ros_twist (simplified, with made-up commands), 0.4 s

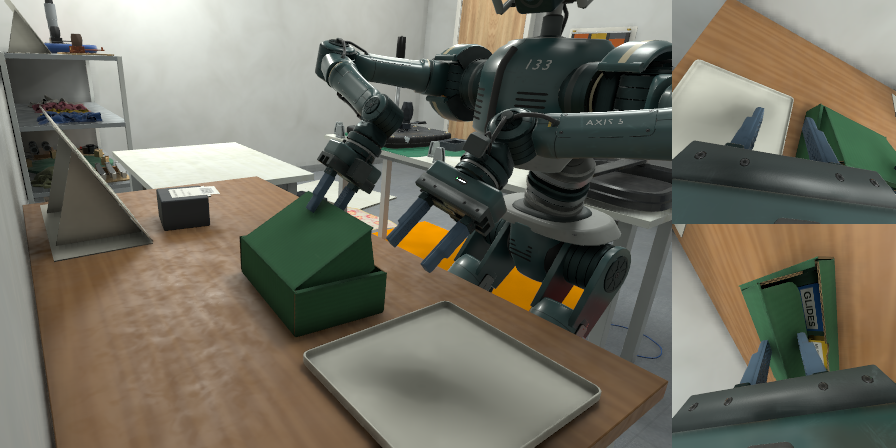R 507 -40 135, 58 2 -81, -81 -2 -58, 38. L 507 233 167, 74 -1 -68, 18 -96 20, 55. Base. Camera 859 676 399, -44 -83 -34, -89 46 3

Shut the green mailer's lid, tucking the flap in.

right_twist: {linear: {x: -0.026, y: -0.001, z: -0.053}, angular: {x: 0.00, y: -0.04, z: -0.01}}
right_gripper: {position: 0.042}
left_twist: {linear: {x: 0.000, y: 0.000, z: 0.000}, angular: {x: 0.00, y: 0.00, z: 0.00}}
left_gripper: {position: 0.055}
cmd_vel: {linear: {x: 0.000, y: 0.000}, angular: {z: 0.000}}
